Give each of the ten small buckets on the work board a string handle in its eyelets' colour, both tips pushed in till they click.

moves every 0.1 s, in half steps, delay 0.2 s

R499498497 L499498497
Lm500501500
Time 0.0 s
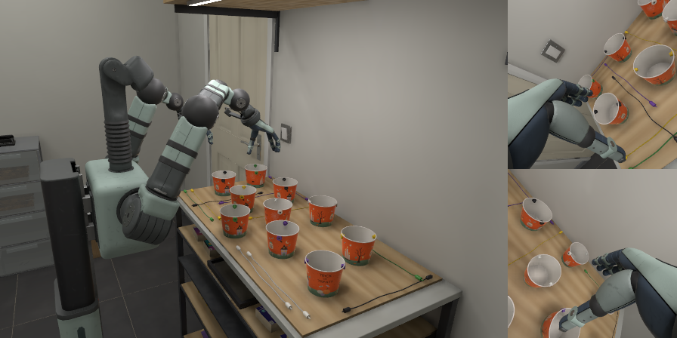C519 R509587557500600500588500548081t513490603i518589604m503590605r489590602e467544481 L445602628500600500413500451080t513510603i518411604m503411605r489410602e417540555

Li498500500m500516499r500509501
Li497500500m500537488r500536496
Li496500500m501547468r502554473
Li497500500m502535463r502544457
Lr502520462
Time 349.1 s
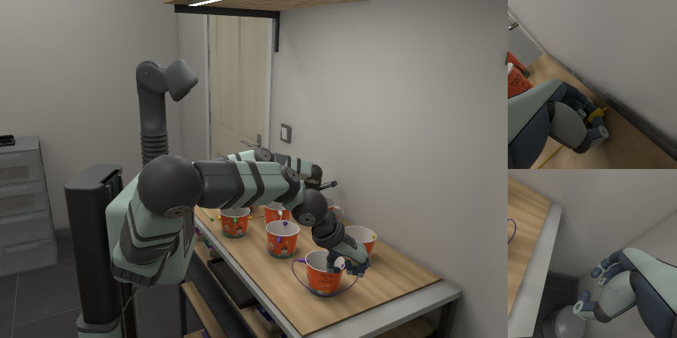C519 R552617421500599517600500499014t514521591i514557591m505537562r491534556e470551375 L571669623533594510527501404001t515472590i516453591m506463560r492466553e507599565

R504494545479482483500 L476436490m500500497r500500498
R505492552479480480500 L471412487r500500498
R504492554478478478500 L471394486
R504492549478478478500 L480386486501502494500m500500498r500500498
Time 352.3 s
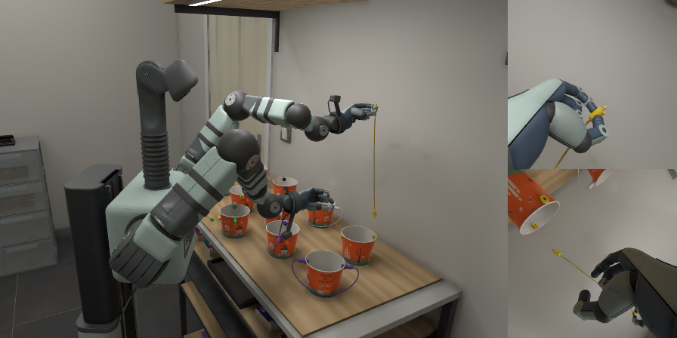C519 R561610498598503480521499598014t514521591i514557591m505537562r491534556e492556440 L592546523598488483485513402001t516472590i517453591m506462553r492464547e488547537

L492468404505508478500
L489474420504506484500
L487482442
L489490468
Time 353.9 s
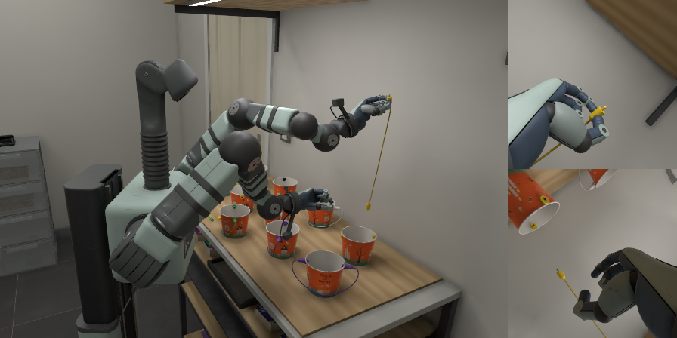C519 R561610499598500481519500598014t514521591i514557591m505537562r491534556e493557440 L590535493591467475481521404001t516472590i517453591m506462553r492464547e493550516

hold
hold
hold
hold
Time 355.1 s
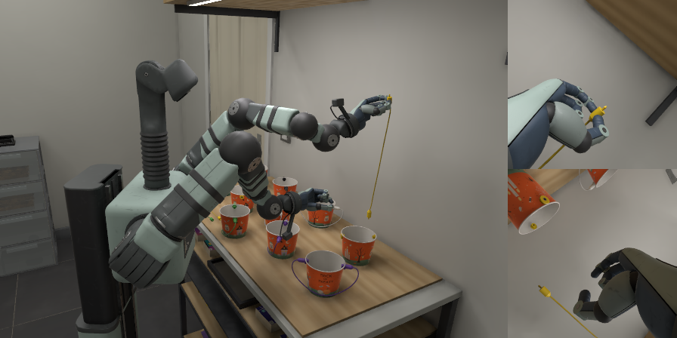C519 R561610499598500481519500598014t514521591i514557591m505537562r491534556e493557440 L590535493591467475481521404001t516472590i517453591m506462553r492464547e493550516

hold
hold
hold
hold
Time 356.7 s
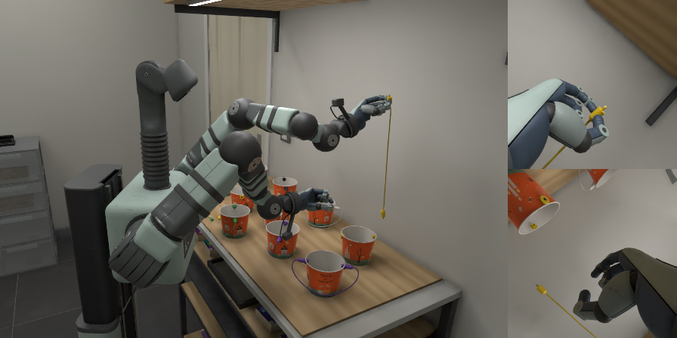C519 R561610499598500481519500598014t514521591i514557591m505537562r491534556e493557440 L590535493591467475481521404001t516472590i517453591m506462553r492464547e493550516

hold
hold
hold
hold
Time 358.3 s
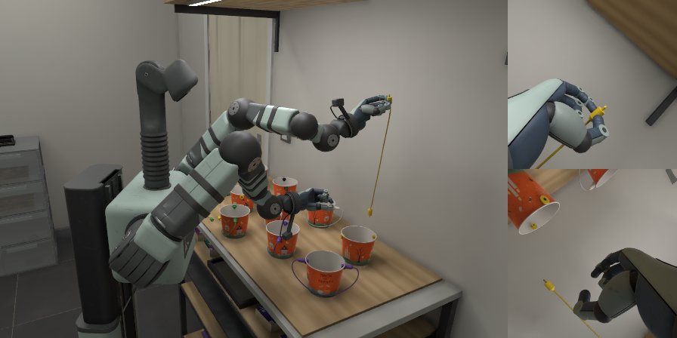C519 R561610499598500481519500598014t514521591i514557591m505537562r491534556e493557440 L590535493591467475481521404001t516472590i517453591m506462553r492464547e493550516

hold
hold
hold
hold
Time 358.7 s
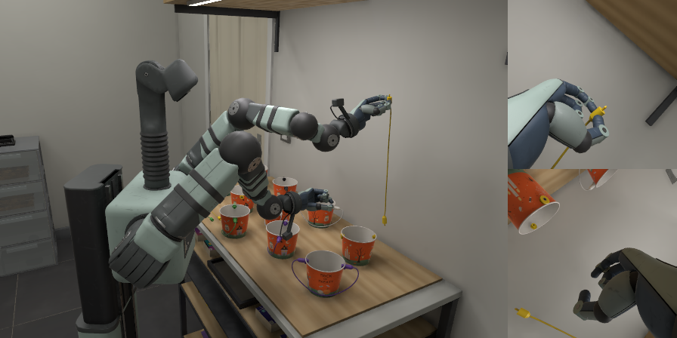C519 R561610499598500481519500598014t514521591i514557591m505537562r491534556e493557440 L590535493591467475481521404001t516472590i517453591m506462553r492464547e493550516

hold
hold
hold
hold
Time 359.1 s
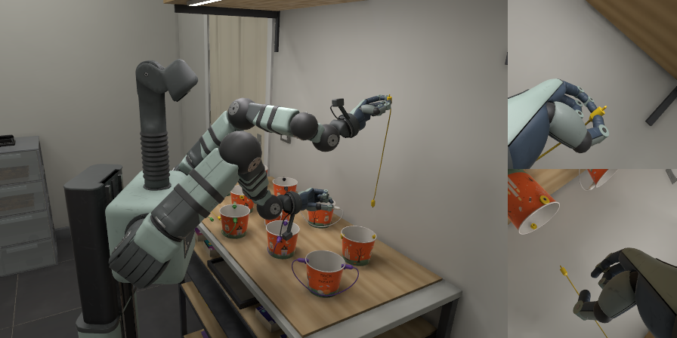C519 R561610499598500481519500598014t514521591i514557591m505537562r491534556e493557440 L590535493591467475481521404001t516472590i517453591m506462553r492464547e493550516

hold
hold
hold
hold
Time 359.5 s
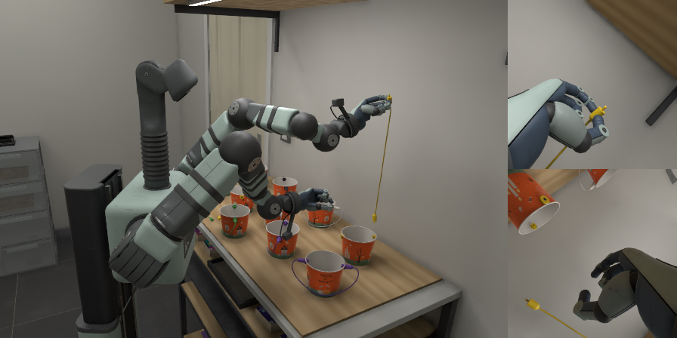C519 R561610499598500481519500598014t514521591i514557591m505537562r491534556e493557440 L590535493591467475481521404001t516472590i517453591m506462553r492464547e493550516

hold
hold
hold
hold
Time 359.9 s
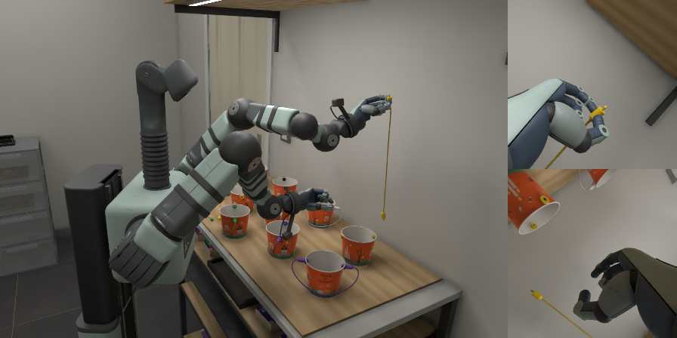C519 R561610499598500481519500598014t514521591i514557591m505537562r491534556e493557440 L590535493591467475481521404001t516472590i517453591m506462553r492464547e493550516

hold
hold
hold
hold
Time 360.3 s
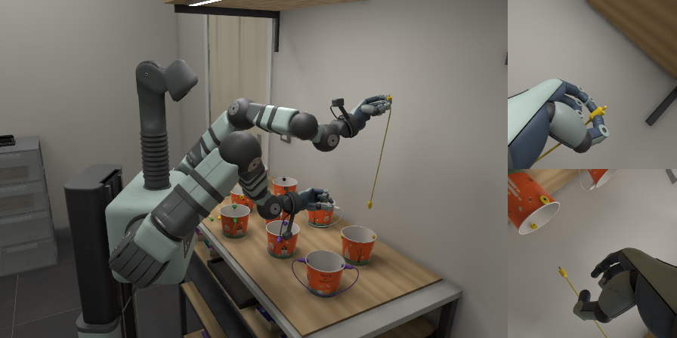C519 R561610499598500481519500598014t514521591i514557591m505537562r491534556e493557440 L590535493591467475481521404001t516472590i517453591m506462553r492464547e493550516

hold
hold
hold
hold
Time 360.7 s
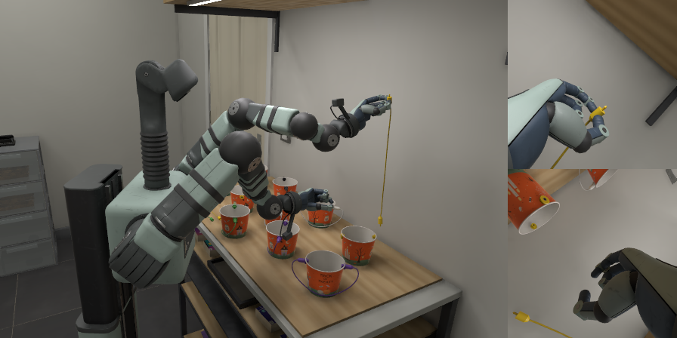C519 R561610499598500481519500598014t514521591i514557591m505537562r491534556e493557440 L590535493591467475481521404001t516472590i517453591m506462553r492464547e493550516

hold
hold
hold
hold
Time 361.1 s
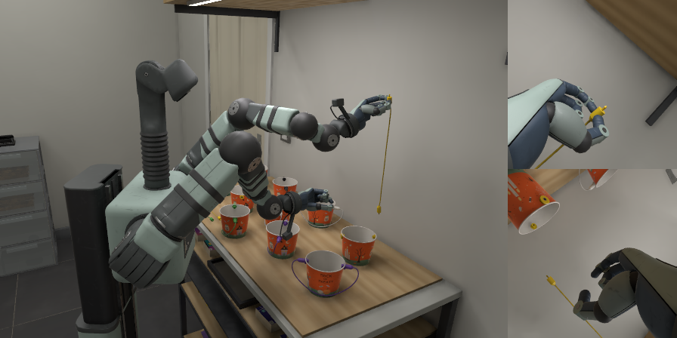C519 R561610499598500481519500598014t514521591i514557591m505537562r491534556e493557440 L590535493591467475481521404001t516472590i517453591m506462553r492464547e493550516

hold
hold
hold
hold
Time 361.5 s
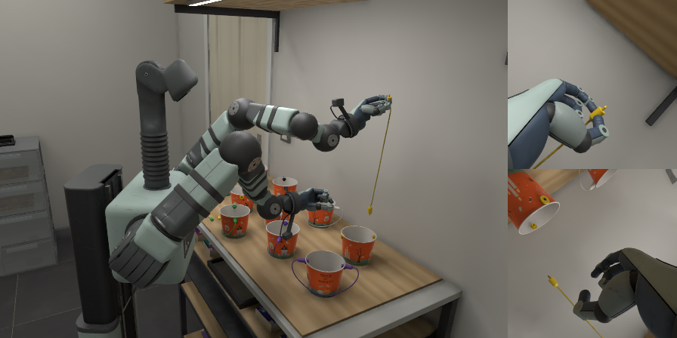C519 R561610499598500481519500598014t514521591i514557591m505537562r491534556e493557440 L590535493591467475481521404001t516472590i517453591m506462553r492464547e493550516

hold
hold
hold
hold
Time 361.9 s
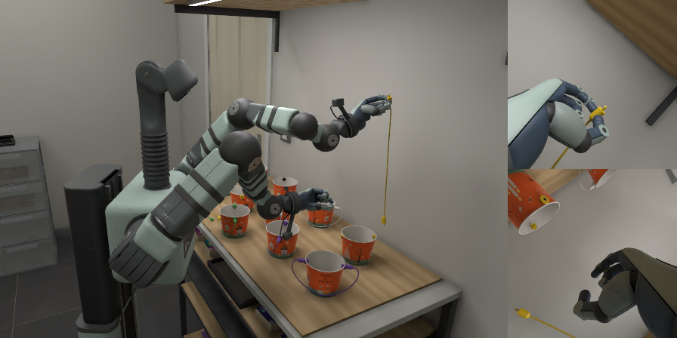C519 R561610499598500481519500598014t514521591i514557591m505537562r491534556e493557440 L590535493591467475481521404001t516472590i517453591m506462553r492464547e493550516

hold
hold
hold
hold
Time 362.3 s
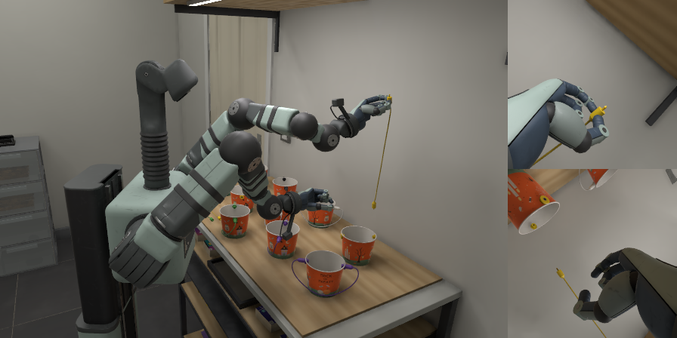C519 R561610499598500481519500598014t514521591i514557591m505537562r491534556e493557440 L590535493591467475481521404001t516472590i517453591m506462553r492464547e493550516

hold
hold
hold
hold
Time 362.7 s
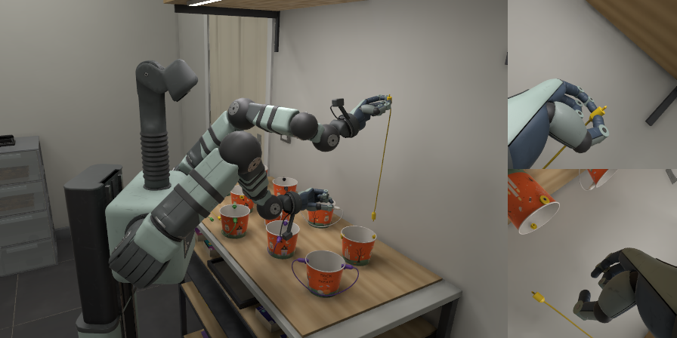C519 R561610499598500481519500598014t514521591i514557591m505537562r491534556e493557440 L590535493591467475481521404001t516472590i517453591m506462553r492464547e493550516

hold
hold
hold
hold
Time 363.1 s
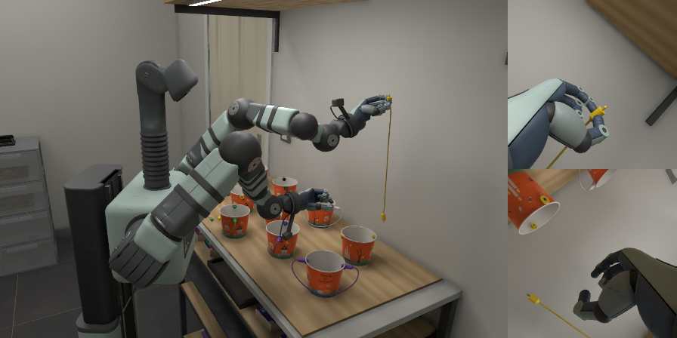C519 R561610499598500481519500598014t514521591i514557591m505537562r491534556e493557440 L590535493591467475481521404001t516472590i517453591m506462553r492464547e493550516

hold
hold
hold
hold
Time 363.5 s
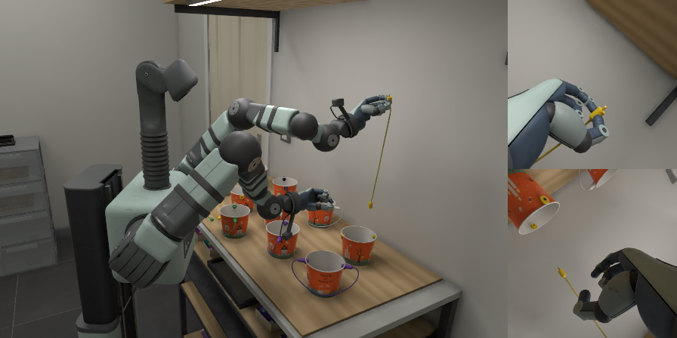C519 R561610499598500481519500598014t514521591i514557591m505537562r491534556e493557440 L590535493591467475481521404001t516472590i517453591m506462553r492464547e493550516

hold
hold
hold
hold
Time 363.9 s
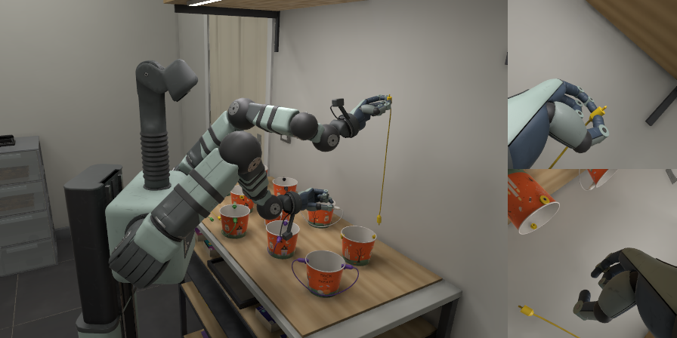C519 R561610499598500481519500598014t514521591i514557591m505537562r491534556e493557440 L590535493591467475481521404001t516472590i517453591m506462553r492464547e493550516

hold
hold
hold
hold
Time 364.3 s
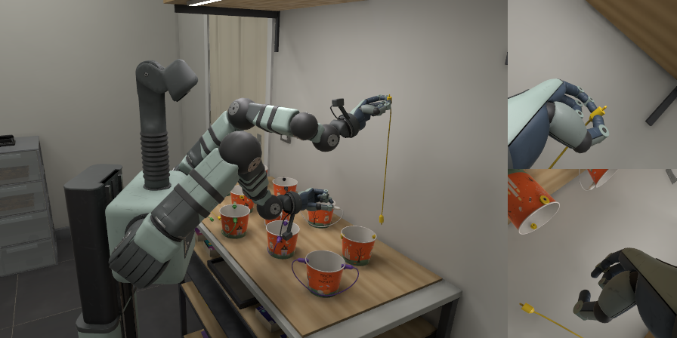C519 R561610499598500481519500598014t514521591i514557591m505537562r491534556e493557440 L590535493591467475481521404001t516472590i517453591m506462553r492464547e493550516

hold
hold
hold
hold
